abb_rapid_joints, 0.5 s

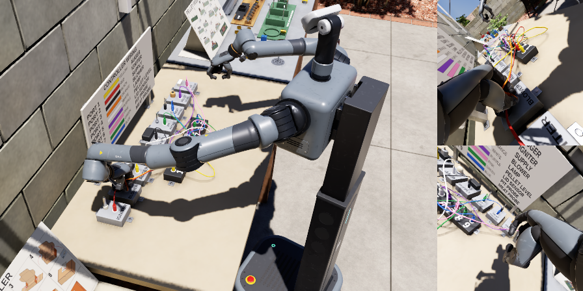R joints 27 69 -32 122 57 -61 28, 560 -221 194, 0 0 -100, 91 42 0, 9, tips 17 28 107, 26 64 109, 6 44 75, -13 41 66. L joints 55 62 -68 45 139 -78 -103, 569 416 63, 1 -12 -99, -11 99 -12, 2, tips 18 -37 123, 24 -57 125, 6 -54 125, -14 -43 57. Torso joints 745. Base. Camera -342 1288 1361, 38 -64 -66, -85 -53 3
T_ROB_R: MoveAbsJ [26.9,69.5,-32.4,122.2,56.8,-60.8,27.7], vmax, fine, tool0;
T_ROB_R: g_MoveTo 9.2;
T_ROB_R: Set_thumb [17.2,28.3,107.5];
T_ROB_R: Set_index [25.5,64.4,108.9];
T_ROB_R: Set_middle [5.6,43.5,74.6];
T_ROB_R: Set_ring [-13.1,40.6,66.4];
T_ROB_L: MoveAbsJ [54.9,62.0,-67.9,45.2,138.7,-78.3,-103.4], vmax, fine, tool0;
T_ROB_L: g_MoveTo 1.5;
T_ROB_L: Set_thumb [18.0,-37.4,123.3];
T_ROB_L: Set_index [24.4,-56.7,124.6];
T_ROB_L: Set_middle [5.6,-54.1,124.8];
T_ROB_L: Set_ring [-13.6,-43.0,56.8];
Set_torso [745.5];
Set_base [0.0,0.0,0.0];

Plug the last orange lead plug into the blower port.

T_ROB_R: MoveAbsJ [27.5,69.1,-32.7,121.8,56.9,-61.2,27.7], vmax, fine, tool0;
T_ROB_R: g_MoveTo 9.7;
T_ROB_R: Set_thumb [17.1,28.2,107.5];
T_ROB_R: Set_index [25.9,64.5,108.9];
T_ROB_R: Set_middle [5.6,43.4,74.6];
T_ROB_R: Set_ring [-13.3,40.5,65.8];
T_ROB_L: MoveAbsJ [55.2,60.5,-69.0,42.6,139.3,-78.7,-104.7], vmax, fine, tool0;
T_ROB_L: g_MoveTo 0.0;
T_ROB_L: Set_thumb [19.1,-57.9,115.4];
T_ROB_L: Set_index [23.4,-45.7,120.6];
T_ROB_L: Set_middle [5.6,-42.3,119.0];
T_ROB_L: Set_ring [-13.5,-43.1,56.8];
Set_torso [743.8];
